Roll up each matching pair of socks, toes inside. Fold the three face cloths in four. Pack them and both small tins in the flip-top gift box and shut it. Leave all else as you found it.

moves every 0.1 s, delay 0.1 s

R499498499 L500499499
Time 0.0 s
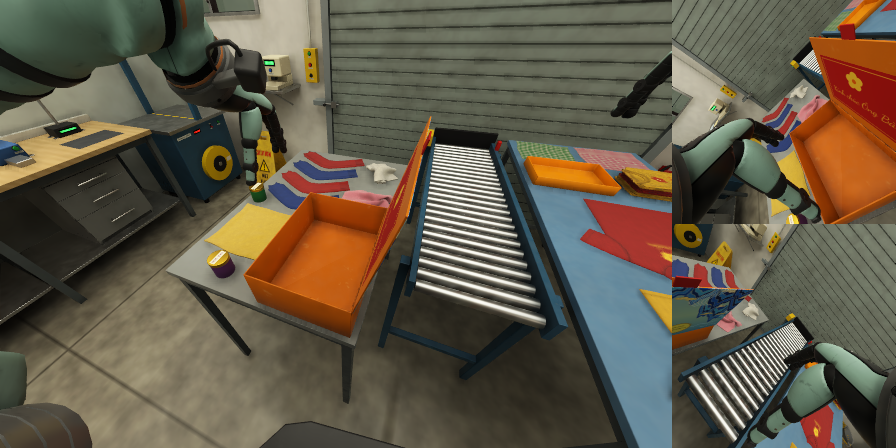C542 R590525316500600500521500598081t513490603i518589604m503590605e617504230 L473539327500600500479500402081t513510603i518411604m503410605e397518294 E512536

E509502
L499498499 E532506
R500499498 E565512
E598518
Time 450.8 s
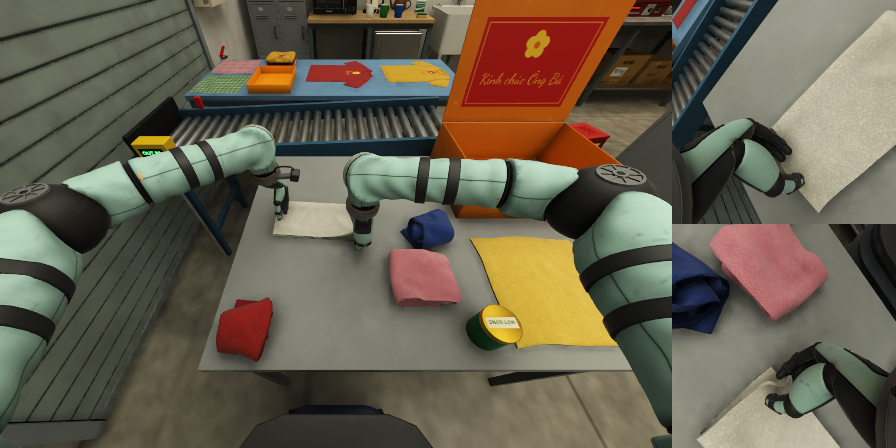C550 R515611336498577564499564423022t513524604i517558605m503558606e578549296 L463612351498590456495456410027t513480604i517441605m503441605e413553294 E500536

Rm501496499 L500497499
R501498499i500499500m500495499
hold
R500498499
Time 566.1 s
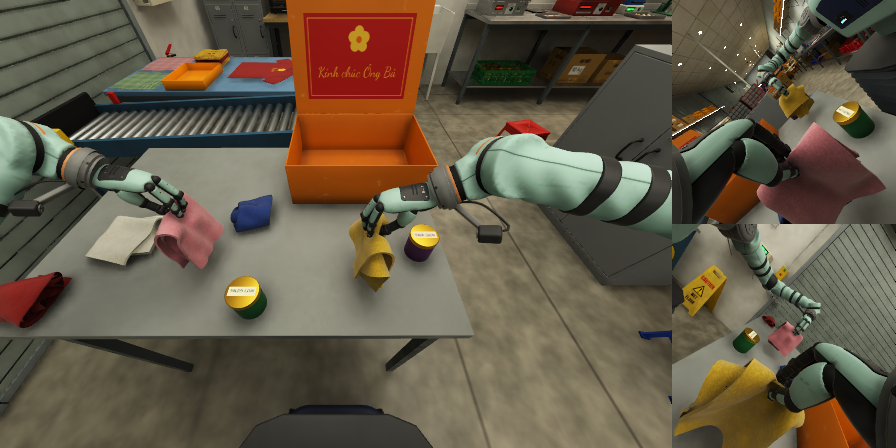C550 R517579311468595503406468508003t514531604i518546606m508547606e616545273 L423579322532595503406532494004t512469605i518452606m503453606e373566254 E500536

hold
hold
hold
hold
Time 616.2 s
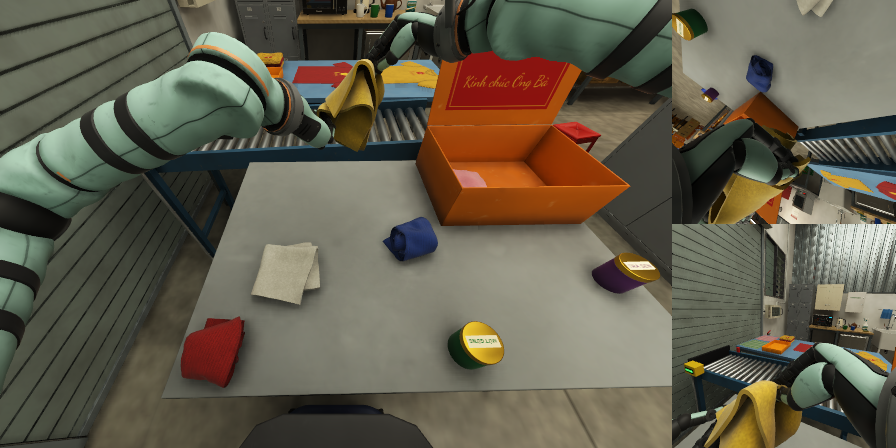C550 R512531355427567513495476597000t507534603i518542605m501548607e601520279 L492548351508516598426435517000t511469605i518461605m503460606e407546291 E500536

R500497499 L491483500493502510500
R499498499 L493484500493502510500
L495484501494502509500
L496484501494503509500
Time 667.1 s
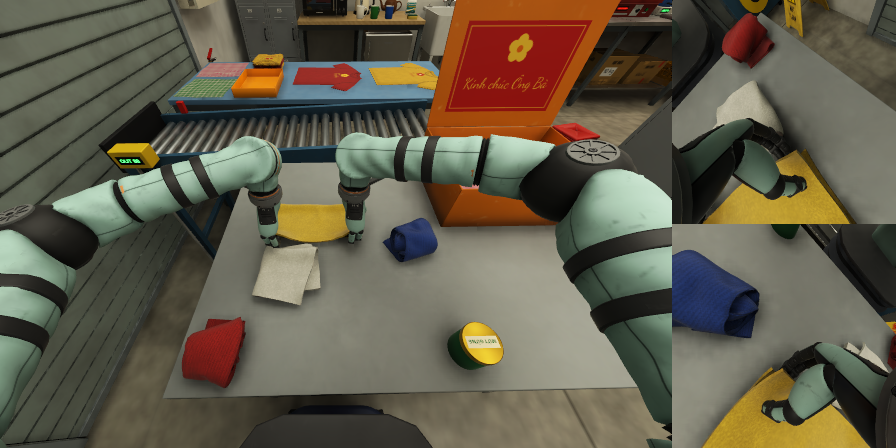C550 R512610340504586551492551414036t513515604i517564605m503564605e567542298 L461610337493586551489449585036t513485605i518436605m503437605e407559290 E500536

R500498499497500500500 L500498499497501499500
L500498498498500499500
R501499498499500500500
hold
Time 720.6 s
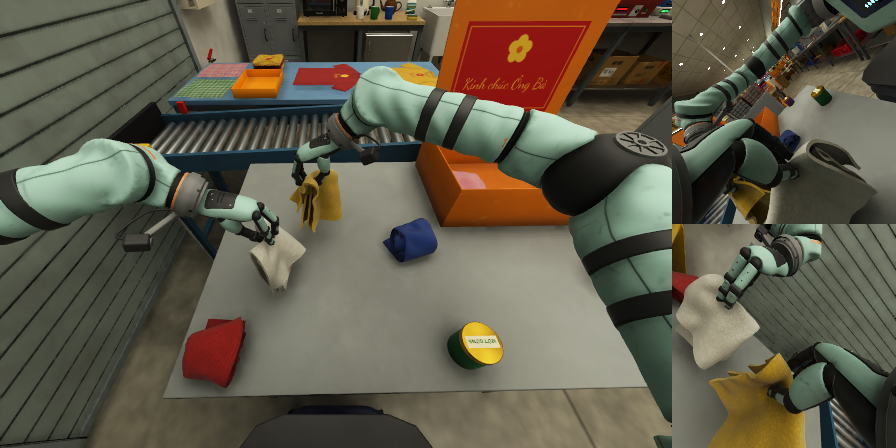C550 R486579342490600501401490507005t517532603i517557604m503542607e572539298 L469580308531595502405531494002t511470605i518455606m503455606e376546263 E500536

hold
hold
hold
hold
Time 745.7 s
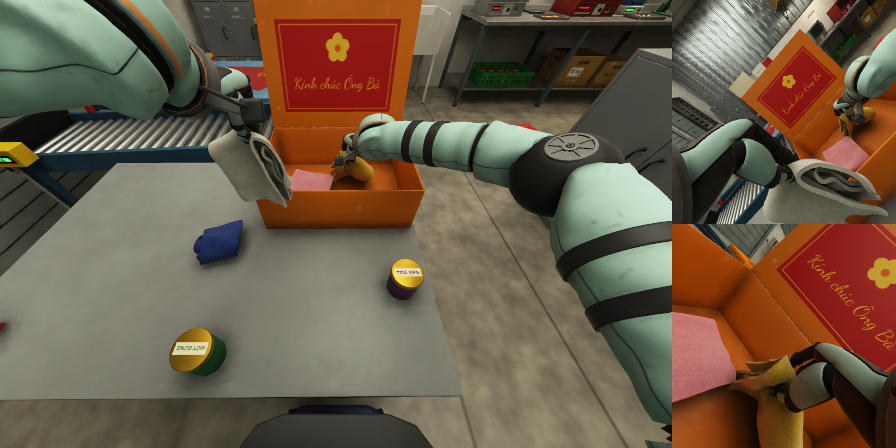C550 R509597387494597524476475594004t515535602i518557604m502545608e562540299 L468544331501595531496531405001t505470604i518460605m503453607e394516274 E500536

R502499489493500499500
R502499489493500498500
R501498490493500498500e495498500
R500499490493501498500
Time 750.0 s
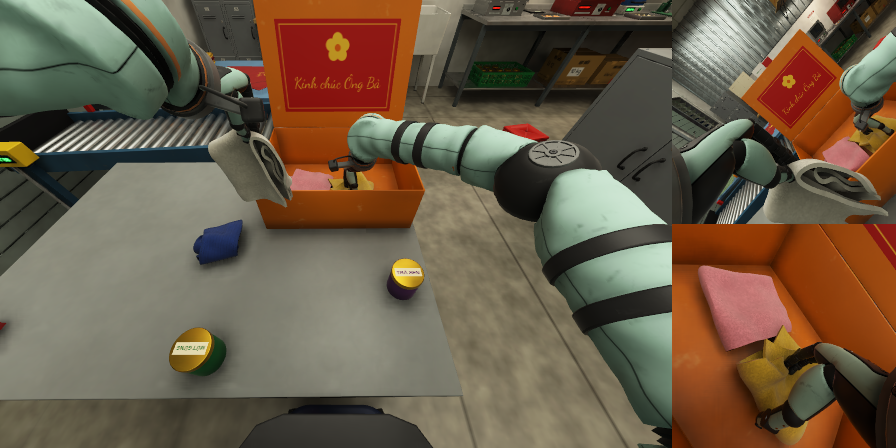C550 R511609367505597475481526595063t512503604i518577605m504579605e559543299 L468544331501595531496531405001t505470604i518460605m503453607e394516274 E500536

Rm500498501
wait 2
Rm501499500
hold
Rm501499500
Ri499500501
Rm501499500
R501499500
R502499502
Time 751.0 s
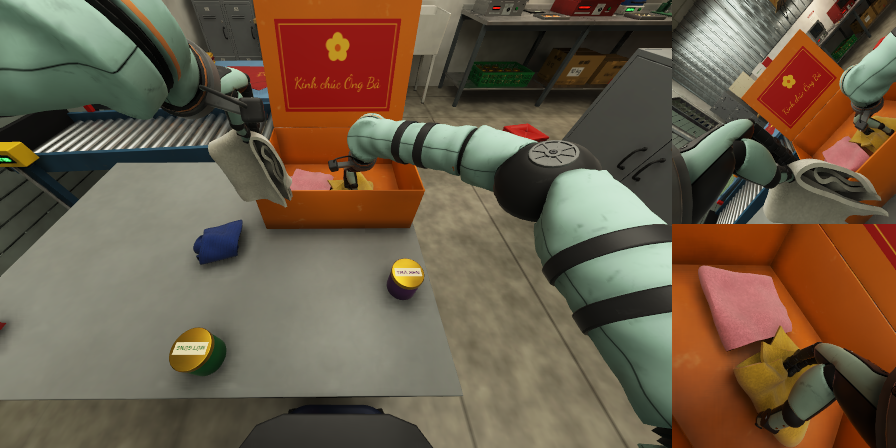C550 R511609367505597475481526595060t512503604i518574606m503576606e559543299 L468544331501595531496531405001t505470604i518460605m503453607e394516274 E500536

R502499503i499501499
R502499504i499502499
R501499505501501500500
R501499505i499503500
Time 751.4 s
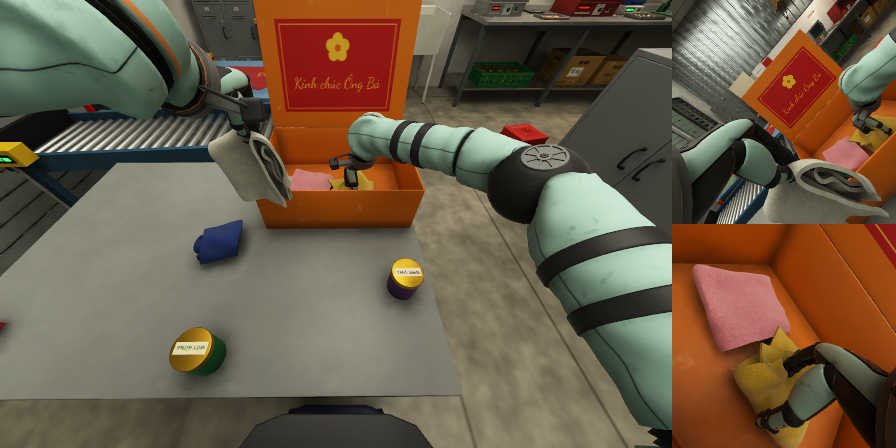C550 R511609368505597475481526595058t512503604i518573606m504575606e557544299 L468544331501595531496531405001t505470604i518460605m503453607e394516274 E500536

R501499506
R502499506i499504499
R502499505501500500500m501500499
R501499505
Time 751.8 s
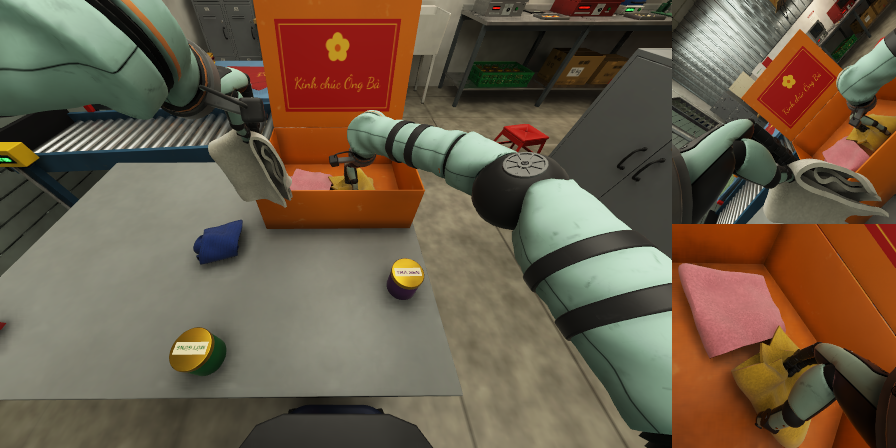C550 R511609372505597475482525595059t512503604i518574605m504576605e553546299 L468544331501595531496531405001t505470604i518460605m503453607e394516274 E500536

R501499504i499504500
R502499503501501500500
R502499502
R502499501m501498500
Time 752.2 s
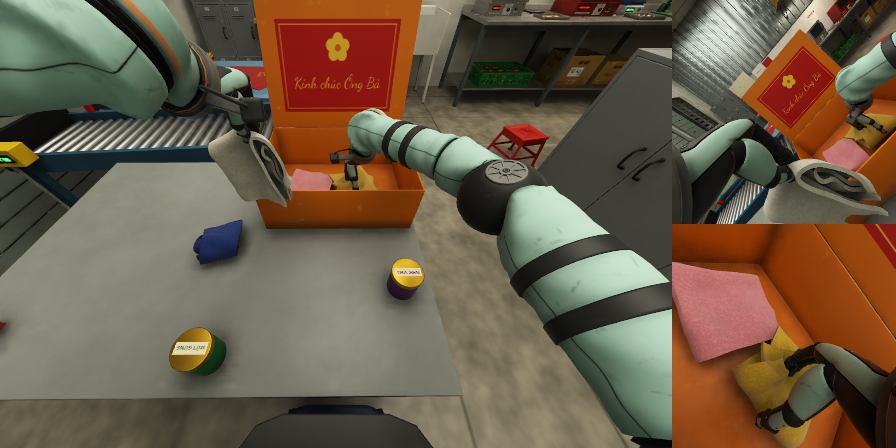C550 R511609375505597476482525595060t512503604i518576605m504577605e550549299 L468544331501595531496531405001t505470604i518460605m503453607e394516274 E500536

hold
Rm501498501
hold
Ri500503500
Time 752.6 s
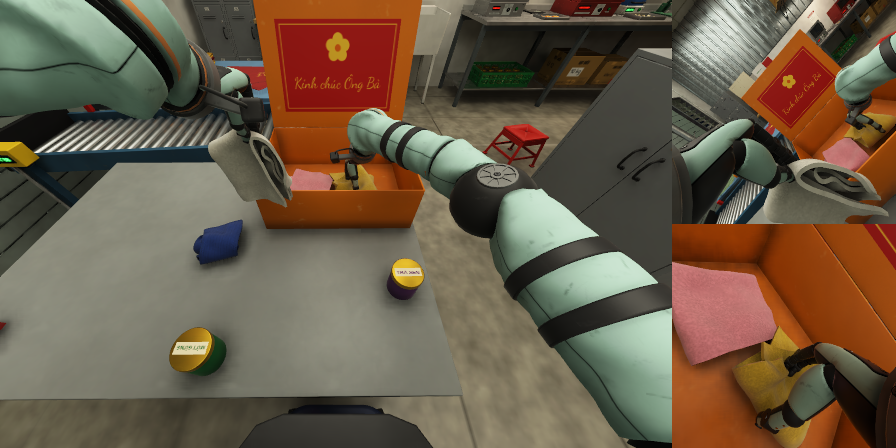C550 R512609376504597476483524595060t512503604i518575605m504576605e548550298 L468544331501595531496531405001t505470604i518460605m503453607e394516274 E500536

hold
R501498498
R501495498501500501500m500498500
R501492497502500501500
R502489497502500500500
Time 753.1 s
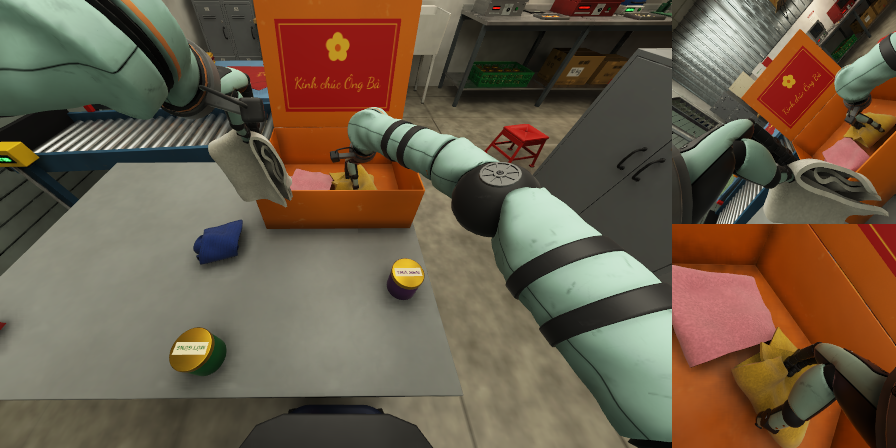C550 R512608376504597477483523596060t512503604i518576606m503575606e548549298 L468544331501595531496531405001t505470604i518460605m503453607e394516274 E500536

R501488497502500500500
R501488498504500501500
R501488498505500501500i499500499e508490501
R499489499506500501500e505490500
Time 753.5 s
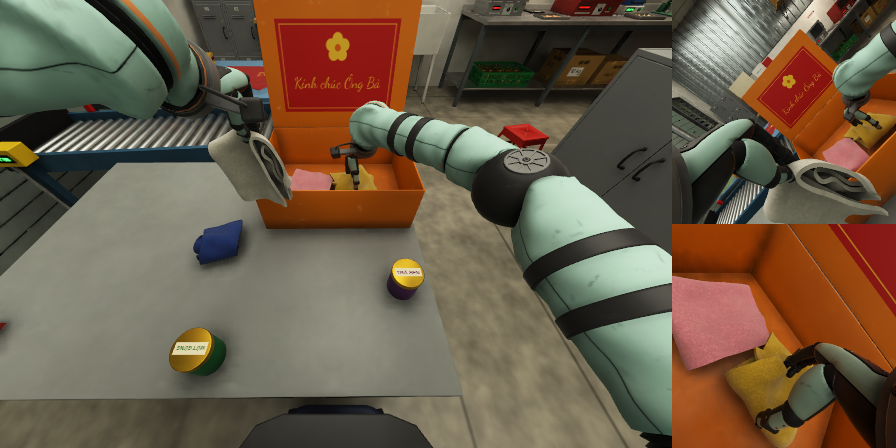C550 R512604376503598482483518597060t512503604i518578605m503575606e553545299 L468544331501595531496531405001t505470604i518460605m503453607e394516274 E500536

R497490500507501502500i499499500m501500500e504492500
R494492501509501502500m501501499
R491491503512501502500
R489492504513501502500i500498500
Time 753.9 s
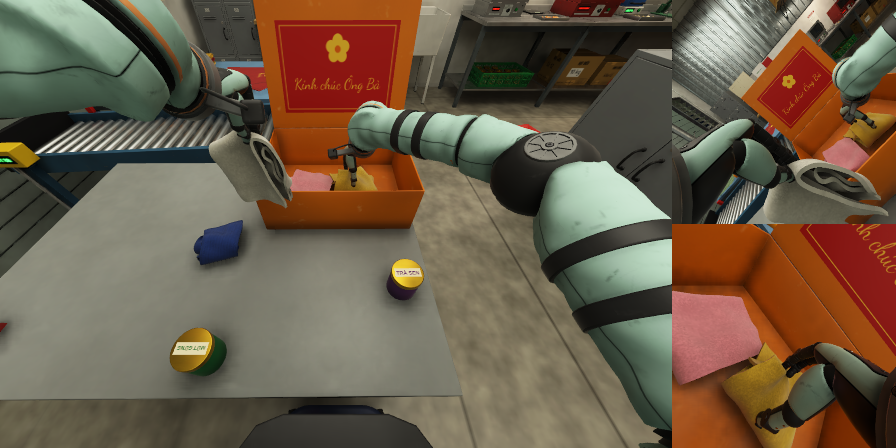C550 R509601378501600495483505598060t512503604i517577605m504574605e557540299 L468544331501595531496531405001t505470604i518460605m503453607e394516274 E500536

R489493504512502502500m500502500
R491494502510501502500
R494495501508501502500
R497496500i499498500
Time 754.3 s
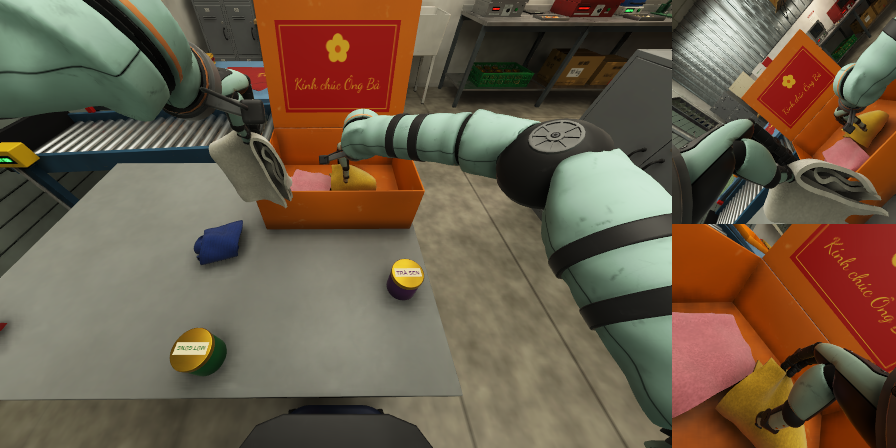C550 R505599381498599511485488598060t512503604i518576605m504575605e556536298 L468544331501595531496531405001t505470604i518460605m503453607e394516274 E500536

hold
Rm500502501
Ri500498501
Rm500502501
Ri501500500m500500499
Rt511505501i501507499m500502500
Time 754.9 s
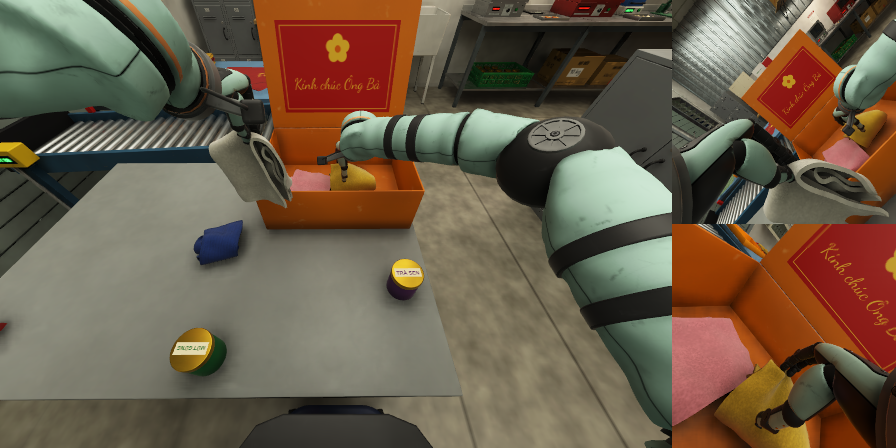C550 R504598381498599513486486598060t512503604i518575606m503576606e556536298 L468544331501595531496531405001t505470604i518460605m503453607e394516274 E500536

Rt534523497i501521494m500513500
Rt546545484i502529489m500532496
Rt535561468i503531483m500540488
Rt502563461i503525482m501537481
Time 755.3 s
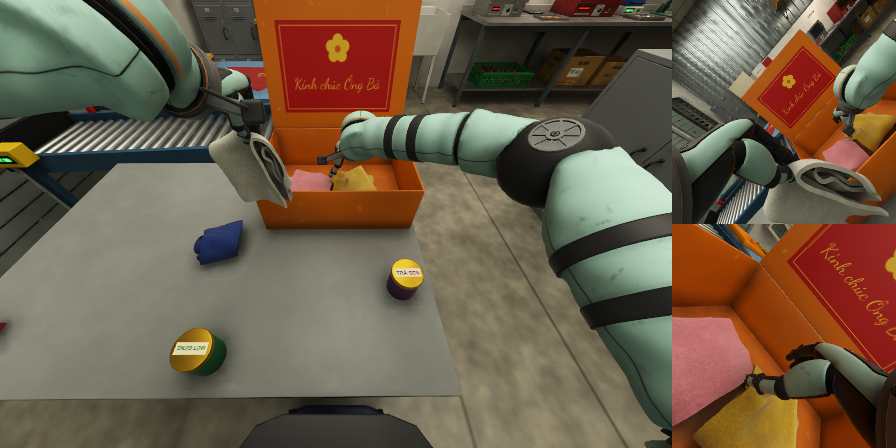C550 R504598381498599513486486598057t546523602i519595600m503591606e556536298 L468544331501595531496531405001t505470604i518460605m503453607e394516274 E500536

Rt487543472
Rt488521486m500508493
Rt493505497i498496504m500498501
Rt496491507i493471520m499465518
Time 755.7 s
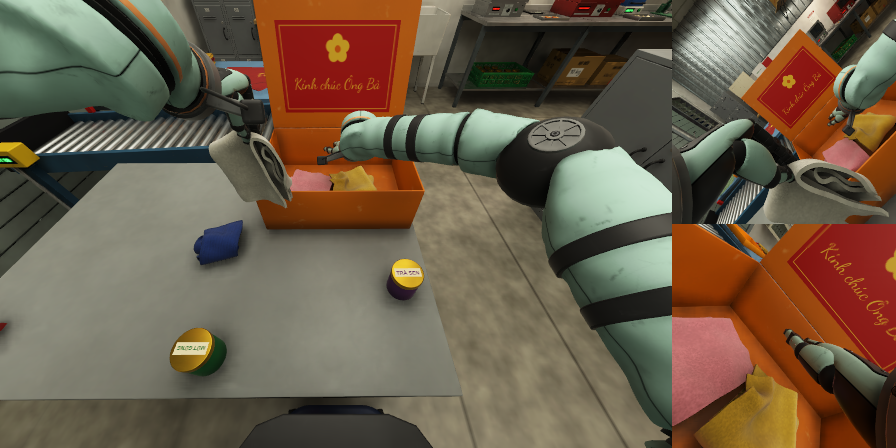C550 R504598381498599513486486598027t552584564i522619583m504628588e556536298 L468544331501595531496531405001t505470604i518460605m503453607e394516274 E500536

Rt491478511i492443524m500426507
Rt483467508i496433514m501420475
Rt473462497i500448501m502448458
Ri501472496
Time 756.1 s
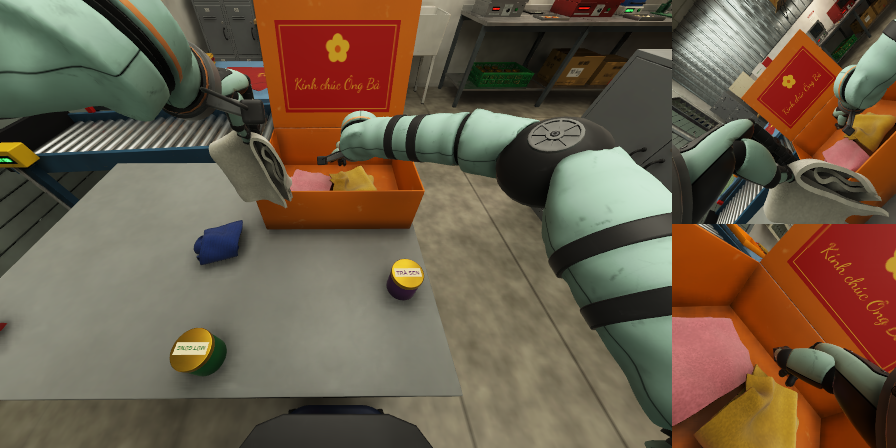C550 R504598381498599513486486598000t536560574i514557608m504544585e556536298 L468544331501595531496531405001t505470604i518460605m503453607e394516274 E500536

Rt487484496i500492498
Ri500498500m500499496
Rt497497499i500497499
R499500499500499500500i500498500m500500499
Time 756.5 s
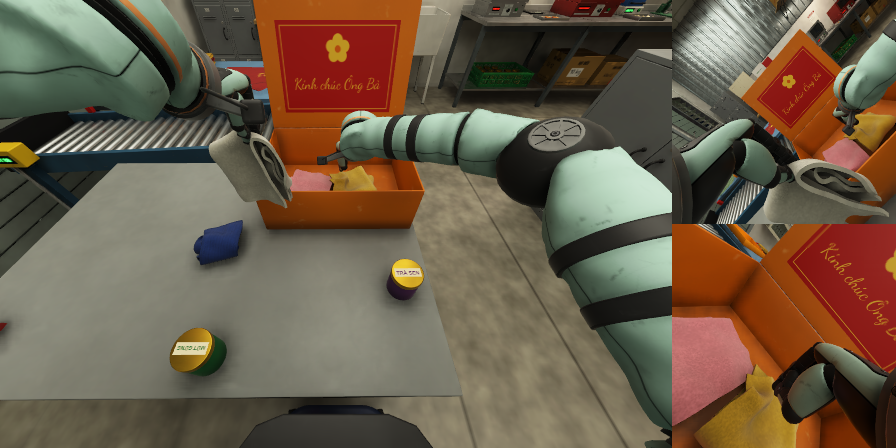C550 R504598381498599513486486598000t519539569i515541605m505537563e556536298 L468544331501595531496531405001t505470604i518460605m503453607e394516274 E500536

R498502499t499499499
R496504499499499500500i500501500
R495505499498498500500
R496505499498499500500
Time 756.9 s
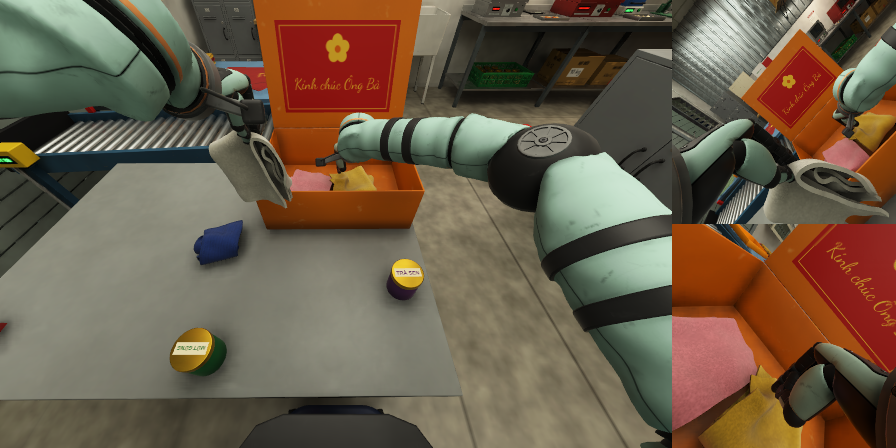C550 R502600381498599512484488598000t518537568i515539604m505537563e554538299 L468544331501595531496531405001t505470604i518460605m503453607e394516274 E500536

R496505499498499500500i500501500
R496505500
R497505500499499500500i500501500
R498505499499499499500i500501500
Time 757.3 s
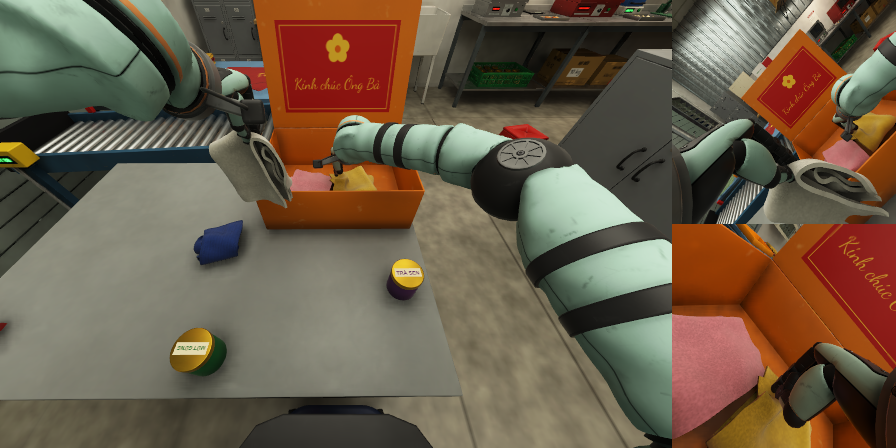C550 R500603382498600509483490598000t518537568i515538604m505537563e551541299 L468544331501595531496531405001t505470604i518460605m503453607e394516274 E500536

R499505499
R500505499500500500500i499500500
R500505499499500500500
R500505499i500501501
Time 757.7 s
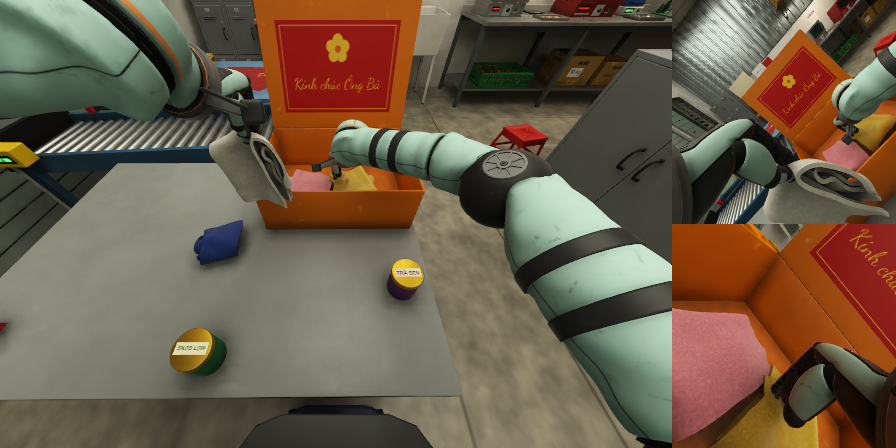C550 R499606382499600508482492598000t518537568i515537604m505537563e549545299 L468544331501595531496531405001t505470604i518460605m503453607e394516274 E500536

R500504499i500502501
R500503499
R501503499
R501502500501500500500
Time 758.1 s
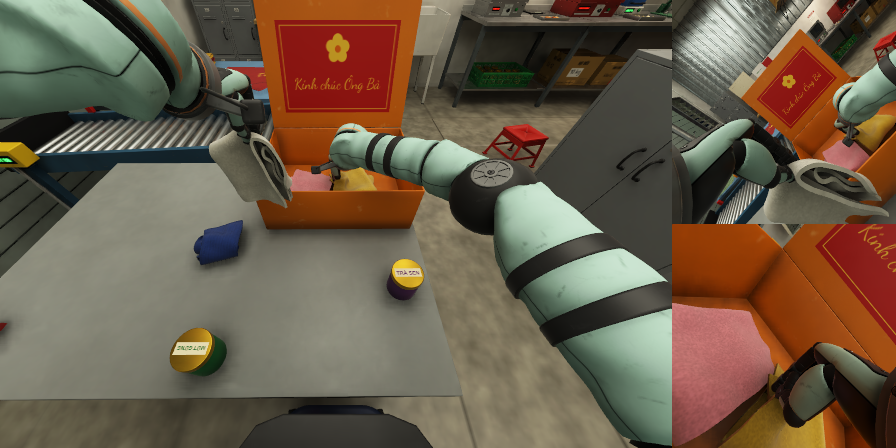C550 R499609383499600507482493598000t518537568i515540604m505537563e547548298 L468544331501595531496531405001t505470604i518460605m503453607e394516274 E500536

R501502501502500501500
R501501503503500501500
R501500504504500501500
R502499504504500501500
